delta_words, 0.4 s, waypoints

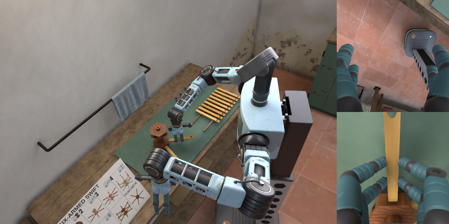R -86 1334 1011, 1 100 -1, 8 -1 -100, 11, tips 19 -14 130, 19 13 130, -19 13 130, -19 -14 130. L -116 921 447, 0 100 0, 17 0 99, 112, tips 19 66 131, 19 -66 131, -19 -66 131, -19 66 131. Base. Camera 1404, -8 73 68, 99 11 0

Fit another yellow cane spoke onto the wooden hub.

R left 2 near 32 cw 16 close 11t500520491i500466479m500467479r500533480 L right 0 tipaway 0
